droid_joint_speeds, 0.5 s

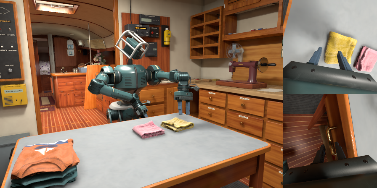R joints 85 29 -117 126 -153 67 23, 404 -32 743, 56 26 -79, 81 1 58, 32. L joints 91 2 -85 32 86 -77 41, 682 61 873, 25 -14 -96, 17 -97 18, 51. Torso joints 274. Base. Camera 1568 -624 1165, -89 42 -16, 43 90 -2

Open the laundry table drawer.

[-0.08, -0.10, -0.01, -0.21, 0.00, -0.07, -0.03, 0.71, 0.00, 0.00, 0.00, 0.01, 0.00, 0.00, 0.00, 0.54, 0.000, 0.000, 0.000, 0.000]
